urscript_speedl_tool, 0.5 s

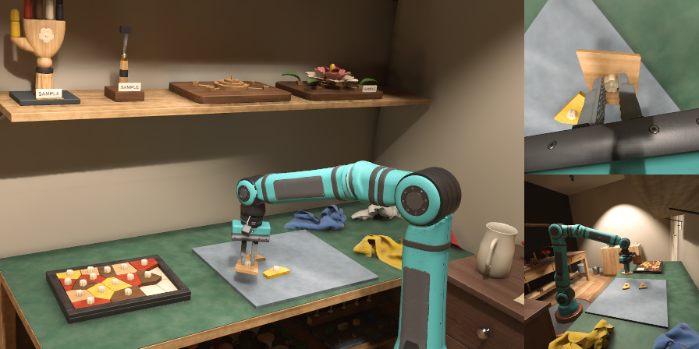R 38 803 1657, 1 100 0, -100 1 -7, 17. Camera 896, 3 30 95, 99 -10 0

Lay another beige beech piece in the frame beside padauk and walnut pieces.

speedl(in_tool([0.053, 0.234, 0.000, 0.00, 0.00, -0.66]), a=5)
rq_move(255)
